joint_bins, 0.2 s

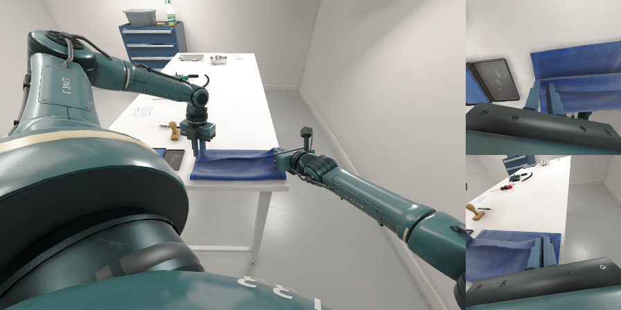R joints 76 -18 -108 46 -110 7 -160, 543 307 886, 40 81 -43, 90 -44 1, 4. L joints -37 106 9 91 108 -68 27, 359 515 857, -13 -6 -99, 42 -91 0, 15. Torso joints 371. Camera 88 60 1306, 52 54 -66, 72 -70 0

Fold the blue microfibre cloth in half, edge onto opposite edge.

129 127 125 127 133 125 125 3 127 128 128 128 128 129 127 51 128
